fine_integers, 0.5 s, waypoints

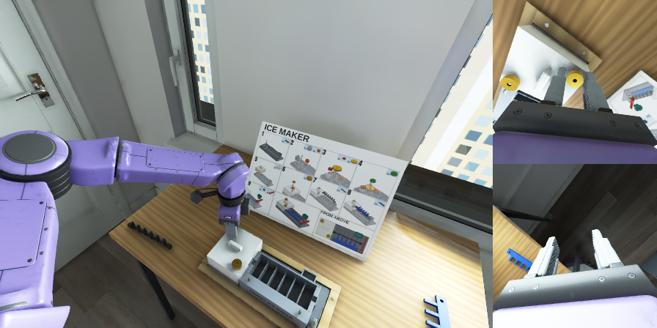R 308 -549 232, 23 -29 -93, -78 -62 0, 56. L 499 203 80, 0 0 -100, 98 20 0, 31. Base. Camera 131 29 640, 73 27 -63, 34 -94 0
30817,-54905,23204,26373,-12750,5124,5589,49930,20269,7983,-19828,-24366,-40,3125,0,0,0

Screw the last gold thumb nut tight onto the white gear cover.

30856,-54891,23179,26372,-12750,5124,5589,49864,20316,7994,-16354,-26821,-42,25,-15,-1,-5
